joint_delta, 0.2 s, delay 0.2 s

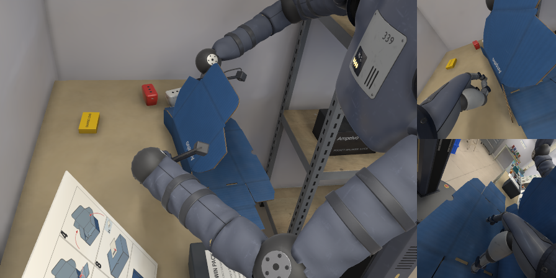R joints 15 64 -47 103 96 -54 -90, 366 -265 27, 13 3 -99, -18 98 1, 96, tips 15 -12 123, 23 105 124, 6 106 126, -10 40 67, -22 39 59. L joints 44 17 -66 77 80 -57 -27, 459 -59 55, -30 -13 -95, -29 96 -4, 0, tips 33 -78 95, 29 -110 121, 5 -40 64, -10 -37 59, -22 -38 54. Torso joints 792. Base. Camera 457 594 723, -9 -78 -63, -100 4 8

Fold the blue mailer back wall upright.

R516445485439483489487500t500501500i500500500m500499500r500500500l500500500 L483505517453620439485500t500500500i500500500m500500500r500500501l500500500 B500500500
